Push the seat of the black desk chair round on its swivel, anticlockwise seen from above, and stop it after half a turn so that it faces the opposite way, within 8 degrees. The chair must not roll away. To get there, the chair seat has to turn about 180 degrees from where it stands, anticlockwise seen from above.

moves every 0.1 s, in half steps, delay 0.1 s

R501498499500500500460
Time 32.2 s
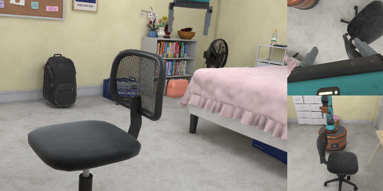C513 R538505513500600500400500491110

R493504496500502500460
R480514493500502500460
R454532489500506500460
R425552485500508500460
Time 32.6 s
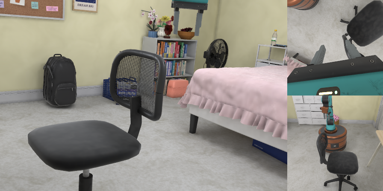C513 R535507512500600500400500492050

R398570479500512500460
R381584475500514500500
R372592472501514501500
R369594472500514503500
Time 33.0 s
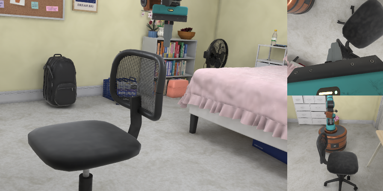C513 R518519509501600500400501499000

R369596472500514503500
R369596472499514501500
R369598472500514500500
R369600472501514501500
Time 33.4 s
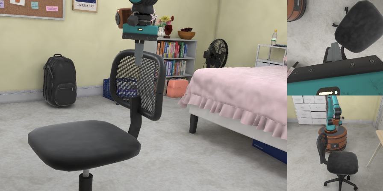C513 R495536505501600500400501507000

R372602472500514503500
R374604474500514503500
R375606475500514503500
R377608473500514500500
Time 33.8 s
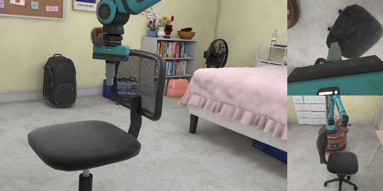C513 R473554500501600500401501515000

R381612475500514500500
R384614474500514503500
R392618477500512503500
R402618480500512503500
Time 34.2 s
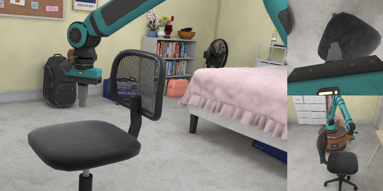C513 R453574496501600500403501523000

R418614484501510501500
R438606488501510501500
R463586491
R480562496499506501500
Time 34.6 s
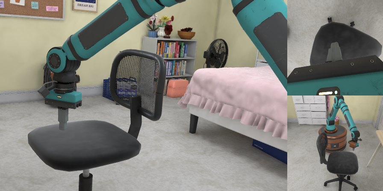C513 R439594493501600500404501530000

R491536498
hold
hold
hold
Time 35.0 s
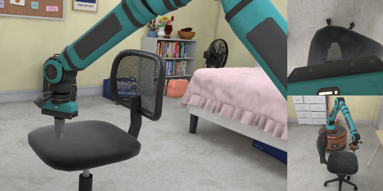C513 R437600493500600500405500531000

hold
hold
R503496497
R503494497
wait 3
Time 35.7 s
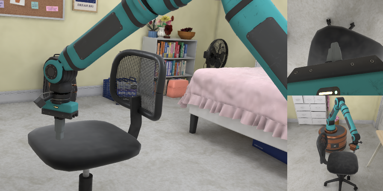C513 R437600493500600500405500531000

R504510501
R506524502
R507540501
R504548501
R503548500
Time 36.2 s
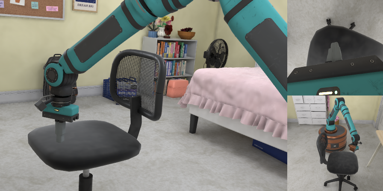C513 R438604493500600500405500531000

R503544500
R501534499
R501522499
R501512499
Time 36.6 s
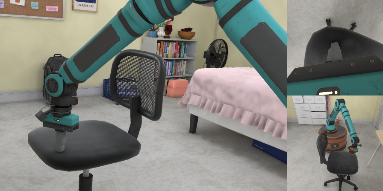C513 R438611493500600500405500531000

hold
hold
R507514495500496500500
R515514492500490500500
R530514487500480500500
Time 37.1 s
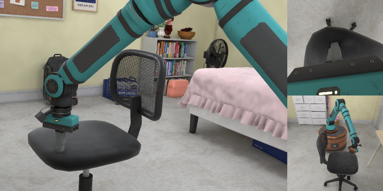C513 R438612493500600500405500531000

R547514483499472501500
R564514482499462501500
R581514481497454500500
R594514484499446499500
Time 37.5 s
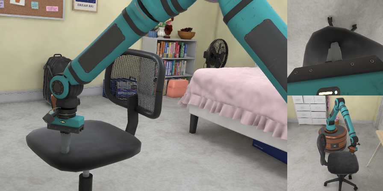C513 R444612492499600501401499517000

R604514491499440499500
R611514502497436497500
R615514512497434497500
R616514523497432497500
